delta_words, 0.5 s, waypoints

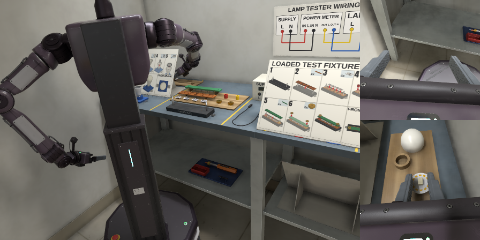R -96 509 1850, -66 56 49, 60 0 80, 26. L -535 695 1164, 40 47 78, 89 0 -46, 110. Base. Camera 1347, -5 42 91, 99 12 0

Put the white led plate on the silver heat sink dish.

R left 2 down 2 away 1 tipaway 0 close 26 L right 0 B500500500
